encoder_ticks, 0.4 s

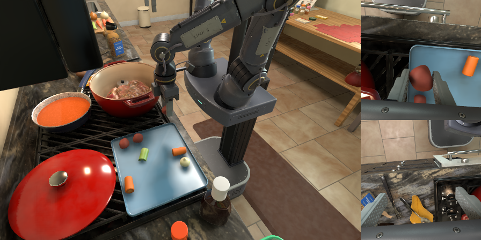R joints -4 -18 -6 98 -22 99 -6, 266 -345 302, 0 0 -100, 0 100 0, 110. L joints 5 14 15 112 -27 61 25, 397 211 109, 0 0 -100, 0 100 0, 35. Torso joints 589. Base. Camera 575 742 575, -29 -67 -68, -92 40 0
2008,1838,1978,3163,1796,3171,1980,110,2105,2208,2223,3317,1738,2744,2328,35,589,0,0,2048

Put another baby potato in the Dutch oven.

2008,1838,1978,3163,1796,3171,1980,110,1972,2242,2278,3241,1759,2849,2474,31,589,0,0,2048
